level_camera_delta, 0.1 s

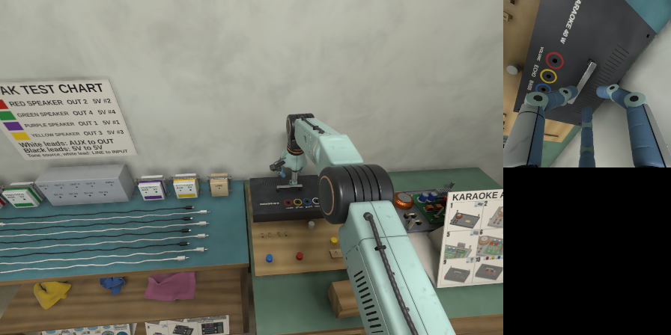R 145 633 675, 0 99 16, -7 -16 98, 34, tips 0 -25 146, 22 13 147, -22 12 147. Base. Camera 762, 0 66 76, 100 0 0

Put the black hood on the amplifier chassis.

R502521498499500501499t500500500i500500500m501501500
